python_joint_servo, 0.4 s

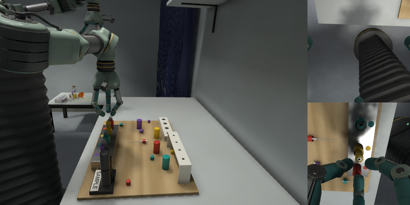R joints 19 78 -26 125 113 -111 -47, 333 -419 140, 0 0 -100, -53 85 0, 22, tips 0 -18 147, 17 10 147, -17 10 147. L joints 106 10 -85 92 -114 119 -46, 452 -25 360, 0 0 -100, 0 -100 0, 142, tips 0 82 147, 71 -41 147, -71 -41 147. Torso joints 481. Base. Camera 76 -1011 400, 58 74 -33, 79 -61 4
right.servo_j([0.332, 1.356, -0.453, 2.181, 1.966, -1.941, -0.812])
right.gripper.move(0.022)
right.move_thumb(0.000, -0.018, 0.147)
right.move_index(0.017, 0.010, 0.147)
right.move_middle(-0.017, 0.010, 0.147)
left.servo_j([1.849, 0.169, -1.488, 1.610, -1.995, 2.077, -0.805])
left.gripper.move(0.142)
left.move_thumb(0.000, 0.082, 0.147)
left.move_index(0.071, -0.041, 0.147)
left.move_middle(-0.071, -0.041, 0.147)
torso.move(0.481)
base.move(0.000, 0.000, 0.000)

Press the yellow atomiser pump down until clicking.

right.servo_j([0.298, 1.349, -0.452, 2.177, 1.926, -1.912, -0.830])
right.gripper.move(0.000)
right.move_thumb(0.000, -0.008, 0.145)
right.move_index(0.004, 0.003, 0.144)
right.move_middle(-0.005, 0.003, 0.144)
